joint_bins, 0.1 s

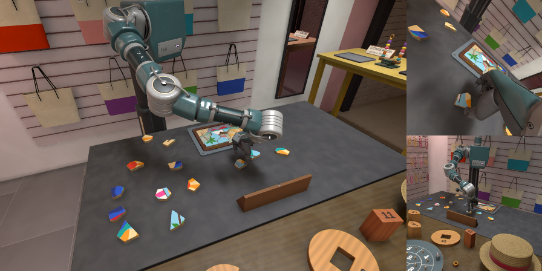R joints 62 17 -78 52 99 -96 -122, 521 -54 39, -1 1 -100, -90 44 1, 35, tips 15 12 125, 15 82 126, 6 43 74, -10 40 66, -21 39 59. Torso joints 826. Base. Camera 807 -600 562, -53 62 -58, 77 64 -3

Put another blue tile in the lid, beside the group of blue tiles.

128 128 128 127 128 128 127 94 128 128 128 128 128 128 128 128 128 128 128 128 128 128 128 128 128 128 128
